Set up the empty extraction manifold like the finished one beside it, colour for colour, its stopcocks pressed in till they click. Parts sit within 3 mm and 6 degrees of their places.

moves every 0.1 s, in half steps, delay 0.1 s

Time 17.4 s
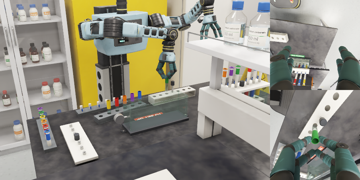C522 R540616582491598484588500452012t519486630i519515631m481506628r481494628e475548564 L618579656514597478584500554112t519566631i519434631m481434631r481566631e585567728

hold
R497504500500500497500
R497508500499500496500
R496512501
R496512501
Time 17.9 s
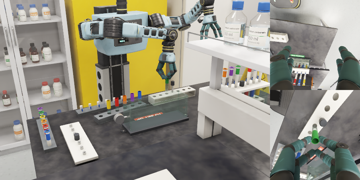C522 R541617582492598484588499452012t519486630i519515631m481506628r481494628e475549563 L618579656514597478584500554112t519566631i519434631m481434631r481566631e585567728

R496514501
R497514500
R497514500
R497514500
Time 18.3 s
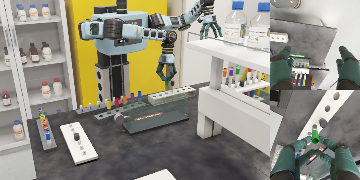C522 R540619583493598484588498452012t519486630i519515631m481506628r481494628e475550563 L618579656514597478584500554112t519566631i519434631m481434631r481566631e585567728

R497514500
R499514501
R499514501
R499514501
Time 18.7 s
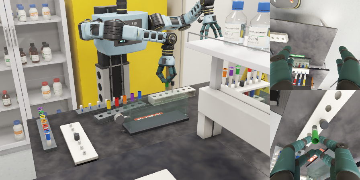C522 R540622582493598484588498452012t519486630i519515631m481506628r481494628e475551563 L618579656514597478584500554112t519566631i519434631m481434631r481566631e585567728

R497514500
R497514500
R497514500
R496514501
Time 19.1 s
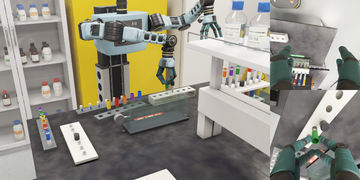C522 R541624582493598484588498452012t519486630i519515631m481506628r481494628e475552563 L618579656514597478584500554112t519566631i519434631m481434631r481566631e585567728

R496514501
R497514503
R499514501
R499512501
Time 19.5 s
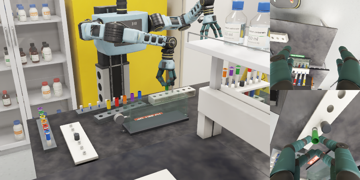C522 R540627582493598483588498452012t519486630i519515631m481506628r481494628e475554563 L618579656514597478584500554112t519566631i519434631m481434631r481566631e585567728

hold
hold
hold
R497500500t500507498i500488496m500496499r500504499
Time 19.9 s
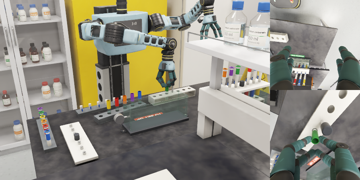C522 R541628583493598484588498452012t519486631i519515631m481506628r481494628e476554563 L618579656514597478584500554112t519566631i519434631m481434631r481566631e585567728

Rt500502500i500496499m500499500r500501500
Rt500499500i500501500m500501500r500499500
Rt500497500i500503500m500503500r500497500
Rt500496500i500504500m500504500r500496500
Rt500497500
Ri500501500m500505501r500495501
Rt500499500m500506502r500494502
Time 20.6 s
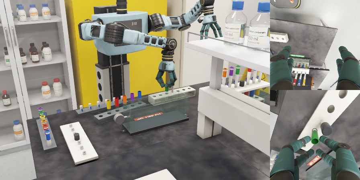C522 R541628582493598484588498452021t519482631i519519631m481510628r481490628e476555563 L618579656514597478584500554112t519566631i519434631m481434631r481566631e585567728

Rt500499500i500501500m500507502r500493502
Rt500499500m500506502r500494502
Rm500505501r500495501
Rm500503501r500497501
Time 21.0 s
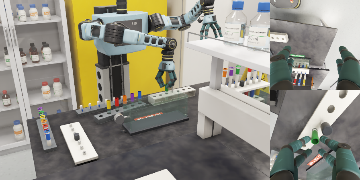C522 R541628582493598484588498452022t519481631i519520631m481517630r481483630e476554563 L618579656514597478584500554112t519566631i519434631m481434631r481566631e585567728

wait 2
R497482500
R496464501e499476501
R492444497499496499500
R482436492497490500500
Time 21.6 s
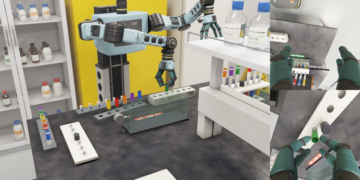C522 R541626582493598483588498452023t519481631i519520631m481519631r481481631e475553563 L618579656514597478584500554112t519566631i519434631m481434631r481566631e585567728

R456448472493474504500
R429466454487456506500
R411482443481442506500
R403492440478432506500e407470463
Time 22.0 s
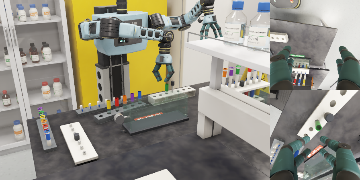C522 R535618579495598479593497463023t519481631i519520631m481519631r481481631e469547560 L618580656514597478584500554112t519566631i519434631m481434631r481566631e585567728

R401498441477430504500e397470466
R402500443479430503500
R404502444480434502500
R408504449482438500500
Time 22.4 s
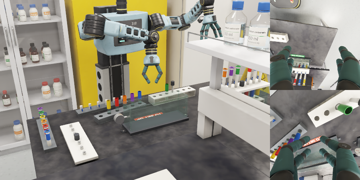C522 R520617568504594467600497501023t519481631i519520631m481519631r481481631e452543554 L618579656514597478584500554112t519566631i519434631m481434631r481566631e585567728

R423512459486452499500
R443516473489466499500
R468514486
hold
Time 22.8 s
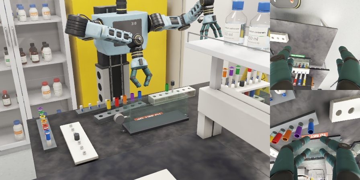C522 R508618560515591461595497531023t519481631i519520631m481519631r481481631e434543551 L618579656514597478584500554112t519566631i519434631m481434631r481566631e585567728

hold
hold
hold
hold
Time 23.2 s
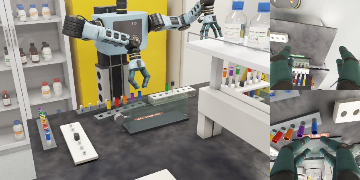C522 R506619560516590460594498534023t519481631i519520631m481519631r481481631e432543551 L618579656514597478584500554112t519566631i519434631m481434631r481566631e585567728

hold
R497516500
R499532499
R499544499e512516495
R497544500e516516497
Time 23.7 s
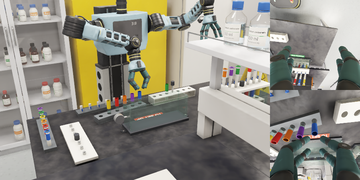C522 R506621560516590460594498534023t519481631i519520631m481519631r481481631e433544551 L618579656514597478584500554112t519566631i519434631m481434631r481566631e585567728

R497530500
hold
hold
hold
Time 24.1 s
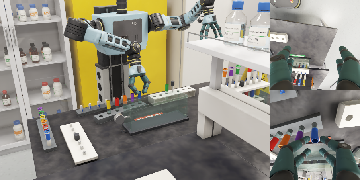C522 R506627559516590460594498534023t519481631i519520631m481519631r481481631e434546551 L618579656514597478584500554112t519566631i519434631m481434631r481566631e585567728

hold
Rt500505500i500495500m500495500r500505500
hold
Rm500495500r500505500
Rt500504500i500495500m500496500r500504500
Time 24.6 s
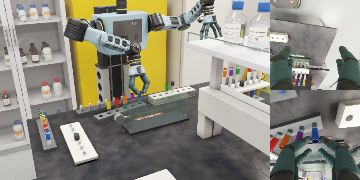C522 R506627559516590460594498534016t519485631i519517631m481516631r481484631e434546551 L618579656514597478584500554112t519566631i519434631m481434631r481566631e585567728

Rt500502499i500496499m500497499r500503499
Rt500506498i500491497m500492497r500508497
Rt500509496i500486494m500488494r500512494
Ri500486494m500489495r500511495
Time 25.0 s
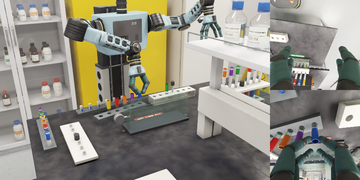C522 R506627559516590460594498534013t519486631i519515631m481510630r481490630e434546551 L618579656514597478584500554112t519566631i519434631m481434631r481566631e585567728

R497490500t500510496i500485493m500491496r500509496
R497474500i500485494
R499454501m500494498r500506498
R500438503503498500500
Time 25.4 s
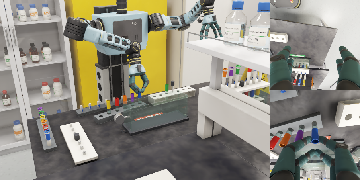C522 R506625559516590460594498534012t519486630i519515631m481506628r481494628e434546551 L618579656514597478584500554112t519566631i519434631m481434631r481566631e585567728

R518430511500490500500
R550428528500476500500
R581434545500462500500e555464510
R606440561500450500500e577468514
